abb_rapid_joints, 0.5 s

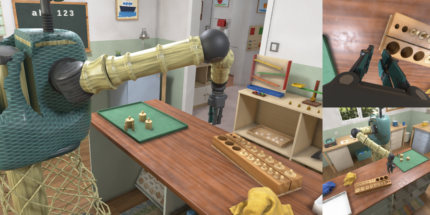R joints 116 42 42 95 -71 -61 52, 781 -307 145, 0 -1 -100, -21 -98 1, 24. Torso joints 695. Base. Camera -284 -1191 727, 57 74 -36, 80 -60 3
MoveAbsJ [115.8,41.6,42.2,94.8,-70.7,-61.1,51.9], vmax, fine, tool0;
g_MoveTo 24.0;
Set_torso [695.5];
Set_base [0.0,0.0,0.0];

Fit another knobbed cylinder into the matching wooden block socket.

MoveAbsJ [117.4,35.8,43.0,104.9,-72.4,-57.7,66.4], vmax, fine, tool0;
